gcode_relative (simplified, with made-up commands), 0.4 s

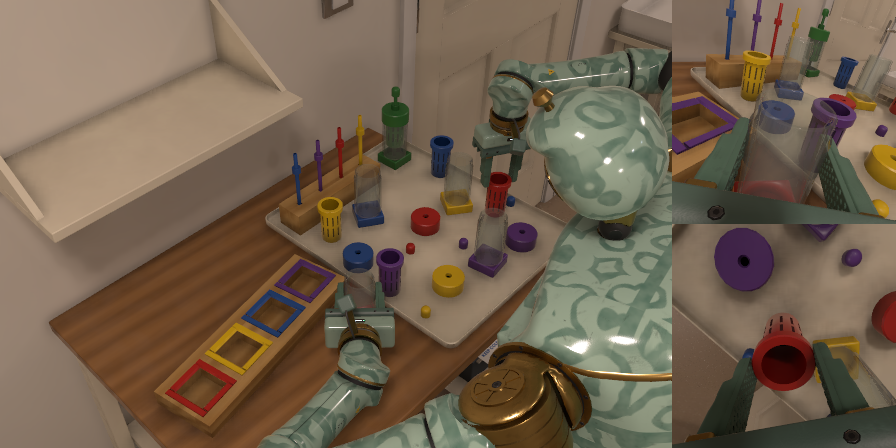R 422 -387 112, 1 1 -100, 60 80 1, 48. L 477 -1 84, 59 -79 -13, -80 -60 0, 54. Base. Camera -66 707 1017, 48 -58 -66, -79 -61 -4

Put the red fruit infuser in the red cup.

T1 G91 G1 X10.8 Y78.5 Z45.1 A0.0 B0.0 C0.0 S38.4
T2 G91 G1 X0.0 Y0.0 Z0.0 A0.0 B0.0 C0.0 S43.7
